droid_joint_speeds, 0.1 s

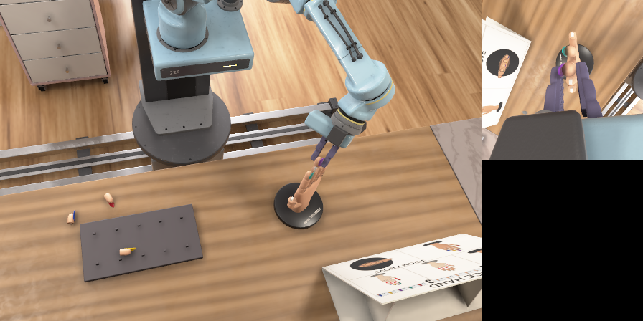R joints -39 50 -31 54 -32 80 51, 717 205 271, 38 -43 -82, -77 -64 -2, 15. Torso joints 498. Base. Camera 1141 -175 1129, -46 20 -87, 23 97 10

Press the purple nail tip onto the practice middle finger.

[0.00, 0.03, -0.02, -0.07, -0.04, 0.12, -0.07, 1.00, 0.000, 0.000, 0.000, 0.00]
